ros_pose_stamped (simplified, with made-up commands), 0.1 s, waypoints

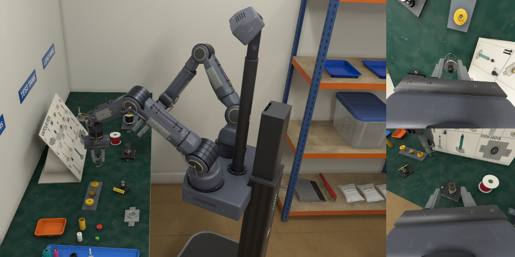R 535 -43 130, 40 65 -65, 85 -53 -2, 50. L 594 201 87, -1 0 -100, 82 58 0, 31. Base. Camera -421 1386 1159, 35 -79 -50, -90 -44 5
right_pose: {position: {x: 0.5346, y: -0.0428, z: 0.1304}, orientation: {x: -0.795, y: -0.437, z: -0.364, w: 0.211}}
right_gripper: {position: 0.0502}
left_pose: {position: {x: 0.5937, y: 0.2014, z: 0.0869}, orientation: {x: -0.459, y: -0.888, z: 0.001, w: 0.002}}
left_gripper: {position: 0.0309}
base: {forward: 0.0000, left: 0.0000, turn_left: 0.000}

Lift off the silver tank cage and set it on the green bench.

right_pose: {position: {x: 0.5414, y: -0.0315, z: 0.1118}, orientation: {x: -0.787, y: -0.430, z: -0.378, w: 0.229}}
left_pose: {position: {x: 0.5936, y: 0.2009, z: 0.0720}, orientation: {x: -0.519, y: -0.855, z: -0.002, w: 0.000}}
left_gripper: {position: 0.0005}
base: {forward: 0.0005, left: -0.0005, turn_left: 0.001}
